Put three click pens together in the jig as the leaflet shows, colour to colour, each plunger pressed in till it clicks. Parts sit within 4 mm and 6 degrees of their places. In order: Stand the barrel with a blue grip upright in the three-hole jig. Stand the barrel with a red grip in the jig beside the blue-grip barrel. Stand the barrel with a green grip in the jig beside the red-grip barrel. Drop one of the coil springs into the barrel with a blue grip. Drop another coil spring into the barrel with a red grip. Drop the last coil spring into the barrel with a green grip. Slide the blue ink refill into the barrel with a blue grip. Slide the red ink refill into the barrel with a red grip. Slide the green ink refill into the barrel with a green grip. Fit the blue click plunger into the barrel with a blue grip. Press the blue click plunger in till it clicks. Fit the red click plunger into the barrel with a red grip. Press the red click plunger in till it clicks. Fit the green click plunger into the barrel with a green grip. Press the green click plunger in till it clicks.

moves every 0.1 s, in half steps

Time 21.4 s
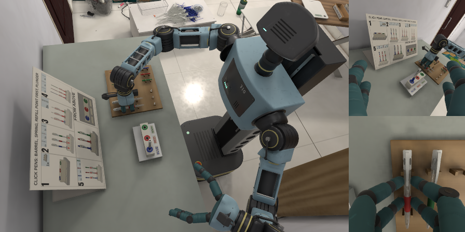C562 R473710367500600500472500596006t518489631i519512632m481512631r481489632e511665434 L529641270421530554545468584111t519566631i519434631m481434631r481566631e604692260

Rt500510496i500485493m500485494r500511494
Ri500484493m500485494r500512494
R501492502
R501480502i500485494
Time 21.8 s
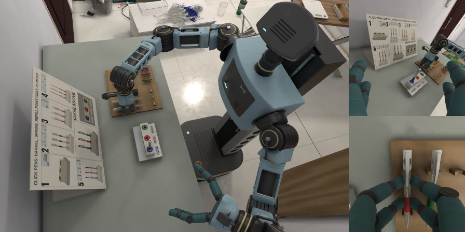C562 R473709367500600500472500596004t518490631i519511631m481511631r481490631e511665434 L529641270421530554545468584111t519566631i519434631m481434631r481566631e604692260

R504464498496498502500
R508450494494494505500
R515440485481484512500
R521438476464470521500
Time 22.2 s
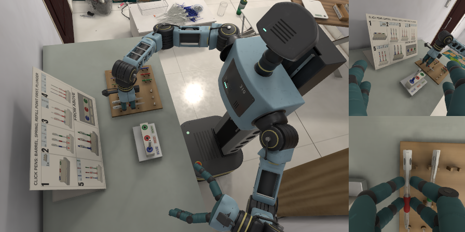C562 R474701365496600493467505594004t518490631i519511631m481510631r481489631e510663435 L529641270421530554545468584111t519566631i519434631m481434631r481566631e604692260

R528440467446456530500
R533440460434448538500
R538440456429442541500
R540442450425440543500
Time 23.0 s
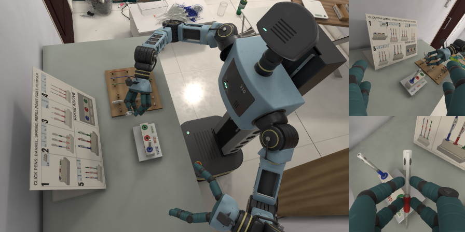C562 R487682346492555417410531529004t518490631i519511631m481510631r481489631e520675458 L529641270421530554545468584111t519566631i519434631m481434631r481566631e604691260

R539462437422440545500
R537468436424442544500
R533480438430448538500
R533496442439454534500
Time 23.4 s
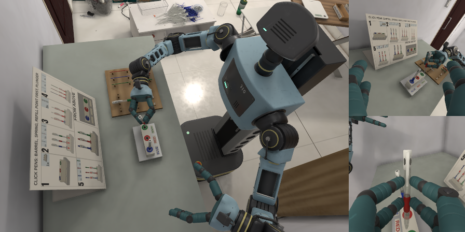C562 R494676335515516402402512487004t518490631i519511631m481510631r481489631e525689452 L529641270421530554545468584111t519566631i519434631m481434631r481566631e604691260

R528512454452466525500
R520524469470480516500
R512524485484490508500
hold
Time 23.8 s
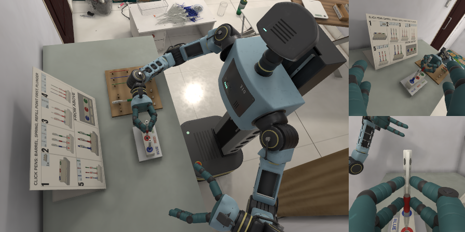C562 R498679330527500404404499473004t518490631i519511631m481510631r481489631e529698441 L529641270421530554545468584111t519566631i519434631m481434631r481566631e604691260

hold
hold
hold
R501506502
R499514503501500502500
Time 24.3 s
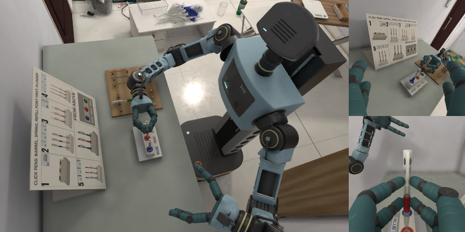C562 R498680330527500404404499473004t518490631i519511631m481510631r481489631e530698441 L529641270421530554545468584111t519566631i519434631m481434631r481566631e604691260

R499518503
R501518502
R501520502
R501522502
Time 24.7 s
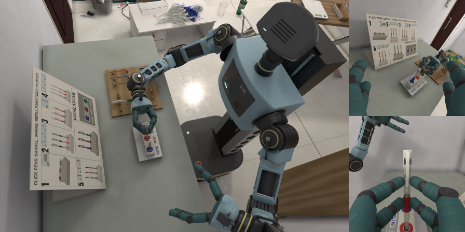C562 R498683330527501404404499473004t518490631i519511631m481510631r481489631e530699440 L529641270421530554545468584111t519566631i519434631m481434631r481566631e604691260

R501528502
R501532502
R502534504
R502532504
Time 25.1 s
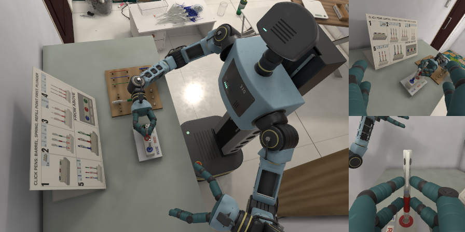C562 R498688330527501404404499473004t518490631i519511631m481510631r481489631e532701440 L529641270421530554545468584111t519566631i519434631m481434631r481566631e604691260

R501528502
R501522502
hold
hold
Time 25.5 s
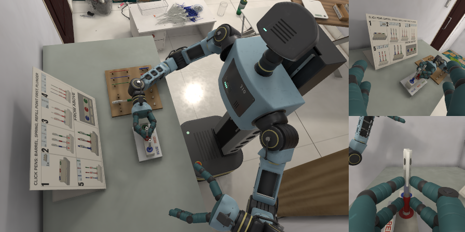C562 R498693330527501404404499473004t518490631i519511631m481510631r481489631e533702439 L529641270421530554545468584111t519566631i519434631m481434631r481566631e604691260

hold
Rt500507498i500489495m500490496r500510496
Rt500502500i500496499m500497499r500503499
Rt500499500i500501500m500501500r500499500
Rt500497500i500503500m500503500r500497500
Rt500495500i500505500m500505500r500495500
Rt500493499i500506499m500507499r500493500
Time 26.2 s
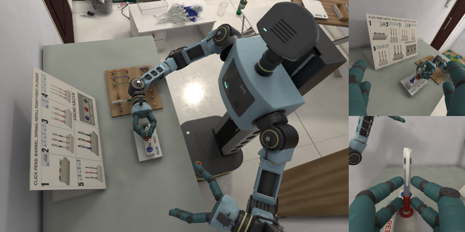C562 R497693330527501404404499473010t518487632i519514632m481513631r481486631e533702440 L529641270421530554545468584111t519566631i519434631m481434631r481566631e604692260

Ri500504499m500505499r500496500
Rt500497500m500503500
R502498504
R501494511
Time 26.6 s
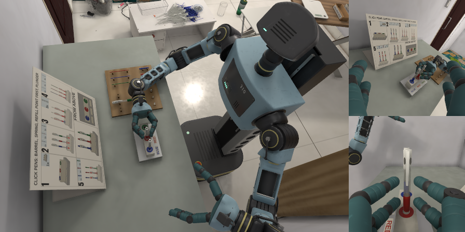C562 R497693330527501404404499473020t518482631i519518631m481518631r481482631e533702440 L529641270421530554545468584111t519566631i519434631m481434631r481566631e604691260

R498490521t500501500
R492484533
R489480544504502498500
R486482552513512491500
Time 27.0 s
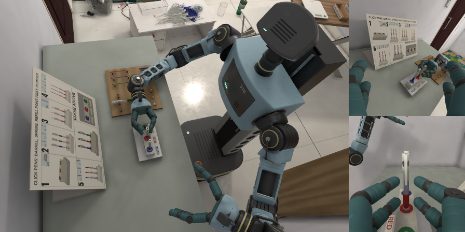C562 R496691334526501404404499474019t518482631i519518631m481518631r481482631e533701443 L529641270421530554545468584111t519566631i519434631m481434631r481566631e604691260

R480486558528524484500
R478492561543536474500
R474496563555546467500
R473500561563552461500
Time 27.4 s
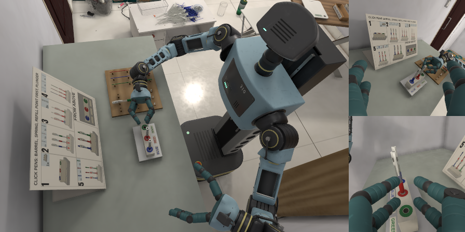C562 R492690344510521403401515493019t518483631i519518631m481518631r481482631e531693458 L529641270421530554545468584111t519566631i519434631m481434631r481566631e604692260

R471504562567556459500e469404559
R467506562567558459500e467418528
R464506561567560459500
R461508560569560460500
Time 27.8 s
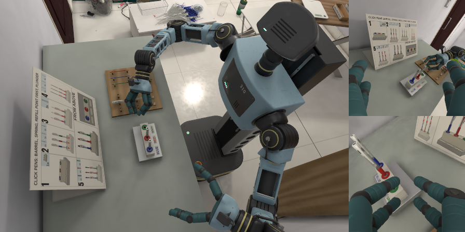C562 R486692354489558419412532535019t518483631i519518631m481518631r481482631e526678465 L529641270421530554545468584111t519566631i519434631m481434631r481566631e604692260

R461510560569560460500
R462512558571560459500
R463514555570558457500
R464516552568556458500
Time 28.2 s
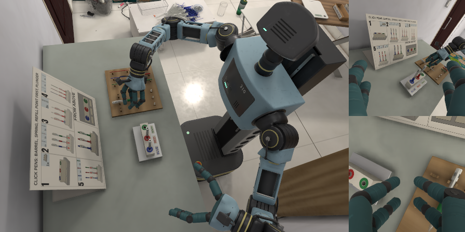C562 R478695365484588455439527574019t518483631i519518631m481518631r481482631e518669456 L529641270421530554545468584111t519566631i519434631m481434631r481566631e604691260

R468518551566554462500
R472518546557546466500
R475520540547538473500
R482520530533526481500
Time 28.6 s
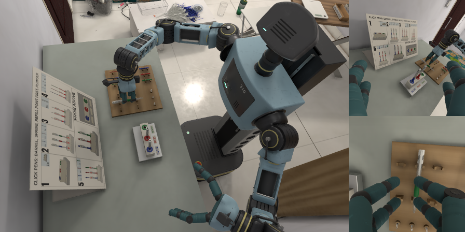C562 R472699374495599491467507594019t518483631i519518631m481518631r481482631e512663443 L529641270421530554545468584111t519566631i519434631m481434631r481566631e604691260

R487520523520514490500
R496514513
R499506507504502498500
hold
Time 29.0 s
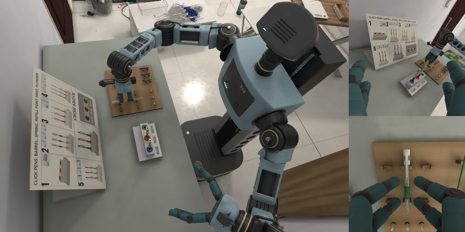C562 R470701377500600500473500596019t518483631i519518631m481518631r481482631e511663440 L529641270421530554545468584111t519566631i519434631m481434631r481566631e604691260

hold
hold
R503510501
R503520501
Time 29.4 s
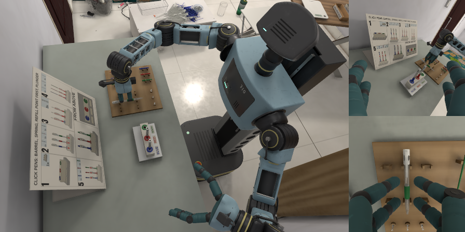C562 R470702377500600500474500596019t518483631i519518631m481518631r481482631e511663440 L529641270421530554545468584111t519566631i519434631m481434631r481566631e604691260

R503530501498498501500
R501536502
R501536502
R501530502500500500500
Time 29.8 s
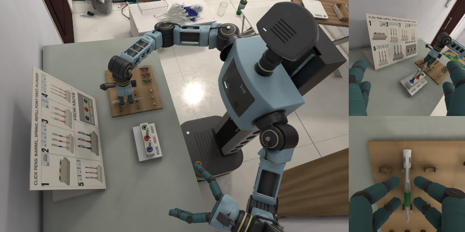C562 R470708377500600500473500596019t518483631i519518631m481518631r481482631e512665440 L529641270421530554545468584111t519566631i519434631m481434631r481566631e604691260

R501518502
hold
R503502501
hold
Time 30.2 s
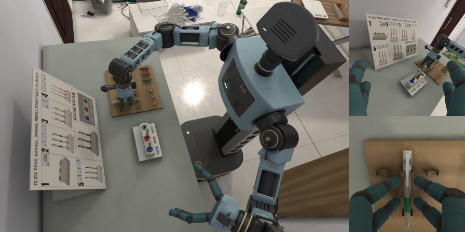C562 R470710377500600500473500596019t518483631i519518631m481518631r481482631e512666440 L529641270421530554545468584111t519566631i519434631m481434631r481566631e604691260

hold
Rt500505500i500496500m500495500r500505500
hold
Rt500505500i500496500m500495500
Rt500506500i500496500m500494500r500505500
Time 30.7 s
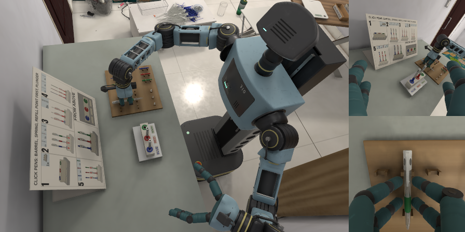C562 R470710377500600500473500596011t518487631i519515631m481514631r481486631e512666440 L529641270421530554545468584111t519566631i519434631m481434631r481566631e604691260

Rt500505500i500496500m500495500r500505500
Rt500506500i500496500m500499500r500505500
Rt500502499i500499500m500498499r500501500
Rt500504498i500494498m500492497r500505498
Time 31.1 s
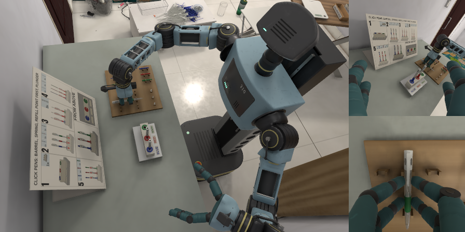C562 R470710376500600500473500596007t518490632i519514632m481513632r481489632e512666440 L529641270421530554545468584111t519566631i519434631m481434631r481566631e604691260

Rt500507496i500489495m500486494r500510495
Rt500509496i500486494m500484493r500513494
R501492502t500509496
R501482502
R504466500496498502500
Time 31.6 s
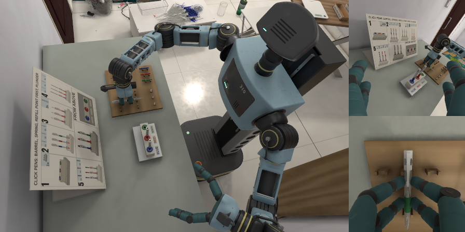C562 R470709377500600500473500596005t518491631i519512631m481511631r481490631e512666440 L529641270421530554545468584111t519566631i519434631m481434631r481566631e604691260

R509452495491494505500
R513442486480482513500
R520442478462470522500
R529444469447456532500
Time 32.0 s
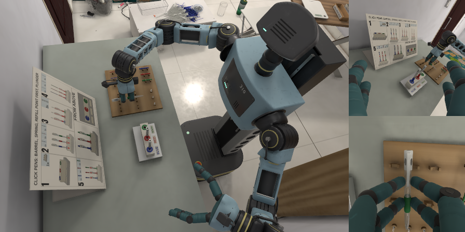C562 R472700374494599489464508593005t518491631i519512631m481511631r481490631e512664445 L529641270421530554545468584111t519566631i519434631m481434631r481566631e604692260

R534448465436446538500
R537450458429442541500
R538452456425440543500
R539454453424438544500
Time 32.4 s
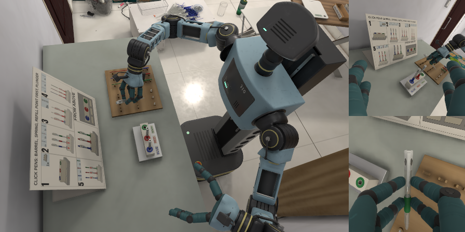C562 R478691366484584448433529568005t518491631i519512631m481511631r481490631e519669460 L529641270421530554545468583111t519566631i519434631m481434631r481566631e604692260

R540456450424438544500
R539458449424438544500
R538460447424438544500
R535464446424440544500
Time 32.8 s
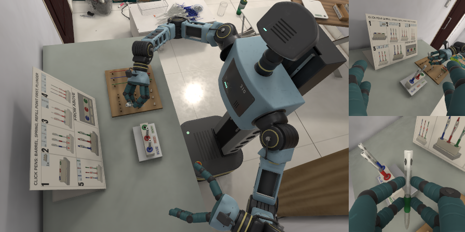C562 R485683356494549413407530523005t518491631i519512631m481511631r481490631e527677467 L529641270421530554545468584111t519566631i519434631m481434631r481566631e604691260

R532468445423442542500e523602441
R531476446430448538500
R530482449438456532500
R529492456452466525500
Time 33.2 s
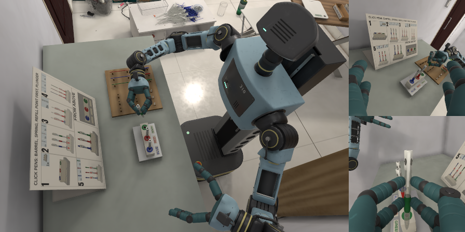C562 R491678347518512402402509483005t518491631i519512631m481511631r481490631e530693456 L529641270421530554545468584111t519566631i519434631m481434631r481566631e604691260

R523504466470478516500
R517512480484490508500
hold
R504504498
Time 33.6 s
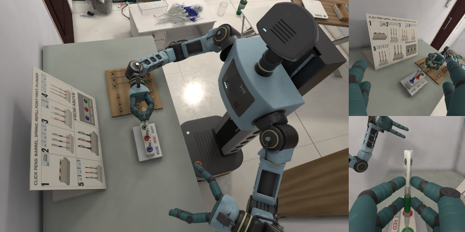C562 R495679342527500404404500473005t518491631i519512631m481511631r481490631e532698449 L529641270421530554545468584111t519566631i519434631m481434631r481566631e604692260

hold
hold
hold
R501506502501498502500
R501514502500498504500
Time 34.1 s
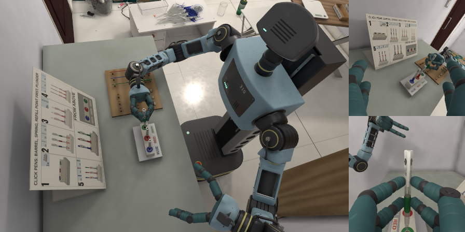C562 R495680342527500404404499473005t518491631i519512631m481511631r481490631e532698448 L529641270421530554545468584111t519566631i519434631m481434631r481566631e604692260

R501518502
R501518502
R502520504
R502522504
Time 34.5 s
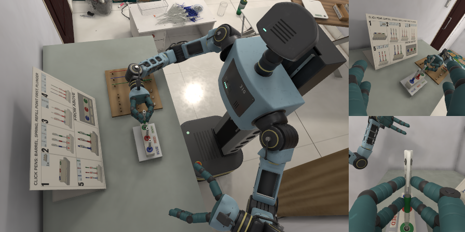C562 R495683342528500404404498472005t518491631i519512631m481511631r481490631e532699448 L529641270421530554545468584111t519566631i519434631m481434631r481566631e604692260

R502528504
R501532502
R503534501
R503534501
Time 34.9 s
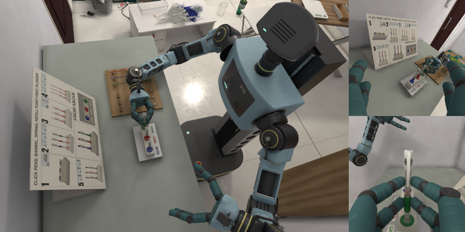C562 R495689342528500404404498472005t518491631i519512631m481511631r481490631e534701447 L529641270421530554545468584111t519566631i519434631m481434631r481566631e604692260

R501530502
R501522502
R501512502
hold
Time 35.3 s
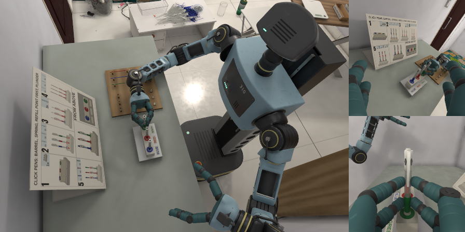C562 R495692342528500404404498472005t518491631i519512631m481511631r481490631e535702447 L529641270421530554545468584111t519566631i519434631m481434631r481566631e604692260

hold
hold
hold
Rt500506498i500490496m500490496r500509496
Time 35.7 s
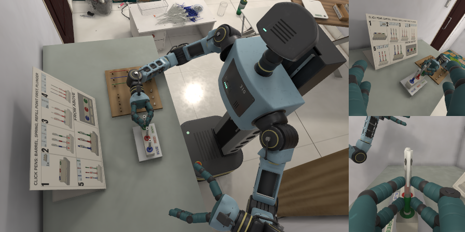C562 R495693342528500404404498472005t518491631i519512631m481511631r481490631e535702447 L529641270421530554545468584111t519566631i519434631m481434631r481566631e604692260

Rt500502500i500496499m500496499r500503499
Rt500499500i500501500m500501500r500499500
Rt500497500i500503500m500503500r500497500
Rt500495500i500505500m500505500r500495500
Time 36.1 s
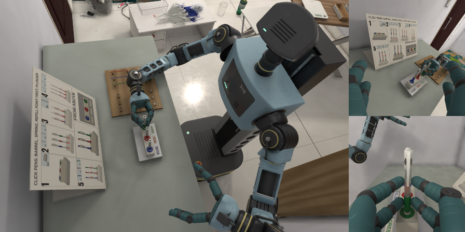C562 R495693342528500404404498472009t518489631i519514631m481513632r481488631e535702447 L529641270421530554545468584111t519566631i519434631m481434631r481566631e604692260

Rt500492499i500507499m500507499r500493499
Rt500494500i500504500m500504500r500495500
Ri500501500
R502498504
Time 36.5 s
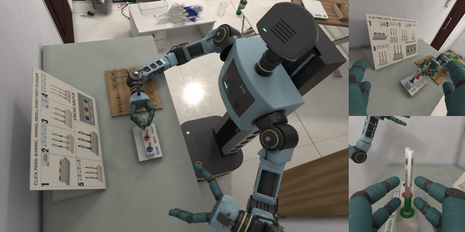C562 R495693342528500404404498472020t518482631i519519631m481518631r481483631e535702447 L529641270421530554545468584111t519566631i519434631m481434631r481566631e604692260

R499496512
R497490520
R494484532
R494480541503502501500
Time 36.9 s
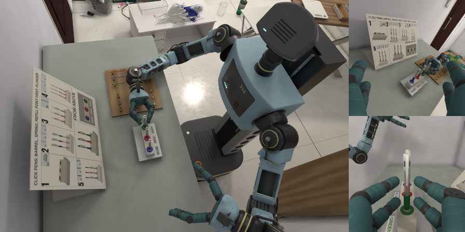C562 R494691345527500404404498473020t518482631i519518631m481518631r481482631e535701448 L529641270421530554545468584111t519566631i519434631m481434631r481566631e604692260

R499484555514508502500
R507492566530516501500
R522506578548526502500
R535518585562532502500
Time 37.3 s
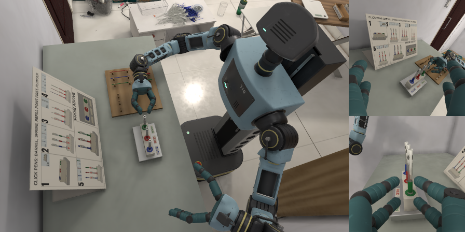C562 R494691357516520403401501484019t518482631i519518631m481518631r481482631e537696462 L529641270421530554545468583111t519566631i519434631m481434631r481566631e604692260

R544530585566536502500
R548536579566536502500
R543538566559532501500
R536536551550526501500
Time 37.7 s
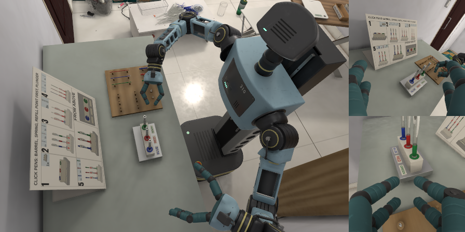C562 R501698370496555416400501505019t518482631i519518631m481518631r481482631e542678481 L529641270421530554545468584111t519566631i519434631m481434631r481566631e604692260

R526530536534518500500
R517522525
R512514514508504498500
hold
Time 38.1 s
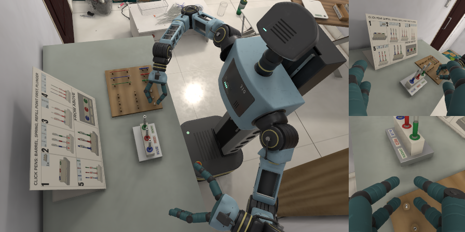C562 R504702374491564424401500511019t518482631i519518631m481518631r481482631e543672484 L529641270421530554545468584111t519566631i519434631m481434631r481566631e604692260

hold
hold
R501510502500498500500
R502520504
R502528504
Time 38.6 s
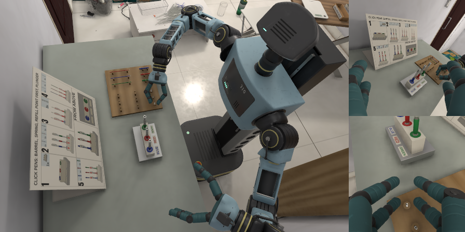C562 R504704375492564424401500511019t518482631i519518631m481518631r481482631e544673484 L529641270421530554545468584111t519566631i519434631m481434631r481566631e604692260

R501528502
R503520501
R503510501501500502500
hold
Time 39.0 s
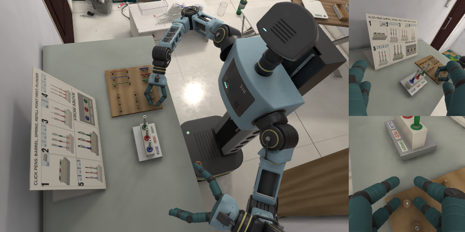C562 R504707375492564424401500511019t518482631i519518631m481518631r481482631e544674484 L529641270421530554545468584111t519566631i519434631m481434631r481566631e604692260

hold
hold
Rt500506500i500495500m500494500r500505500
hold
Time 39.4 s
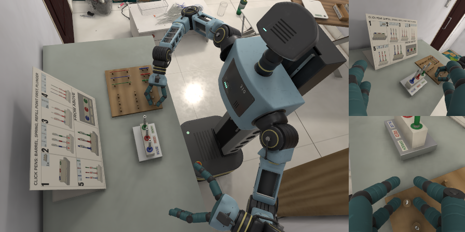C562 R504707375492564424401500511015t518484632i519516631m481516632r481484631e544674484 L529641270421530554545468584111t519566631i519434631m481434631r481566631e604692260

Rt500506500m500494500r500505500
Rt500506500i500495500m500494500r500505500
Rt500506500i500495500m500494500r500505500
Rt500506500i500495500m500494500r500505500
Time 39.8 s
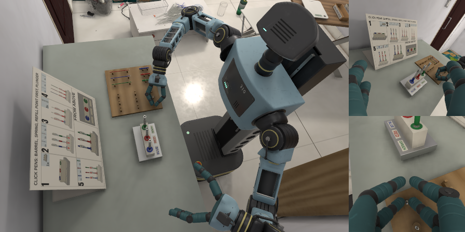C562 R504707375492564424401500511002t518492632i519511631m481509632r481490631e544674484 L529641270421530554545468584111t519566631i519434631m481434631r481566631e604692260

R500498500t500505499i500495500m500494499r500505500
R500492500i500495500m500499499r500501500
R501486502i500499499m500497498r500502499
R501478502t500504498i500495497m500492496r500507496
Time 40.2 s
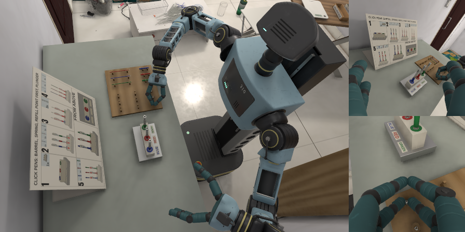C562 R504706375492564424401500511000t518494631i519508631m481508631r481490632e544674484 L529641270421530554545468584111t519566631i519434631m481434631r481566631e604692260

R503470501m500492497r500506497
R501452497i500496498m500493498
R501430493
R499400476r500506498
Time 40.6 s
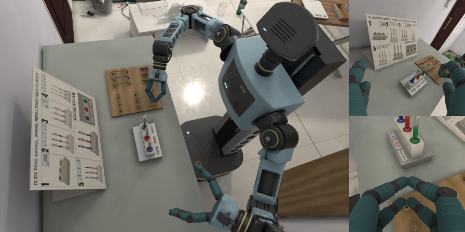C562 R504697374491565424401500511000t518495631i519508631m481507632r481491631e543672484 L529641270421530554545468584111t519566631i519434631m481434631r481566631e604692260

R498378456
R495368426
R494372397
R494390370
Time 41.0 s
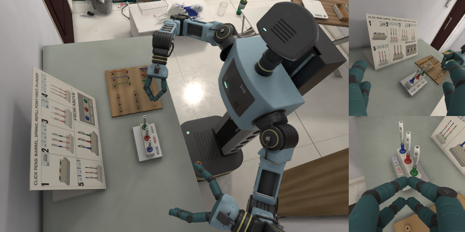C562 R503675360492565424401500511000t518495631i519508631m481507632r481491631e529675471 L529641270421530554545468584111t519566631i519434631m481434631r481566631e604691260

R495410352t500502499
R495436343
R495458343
R496480361
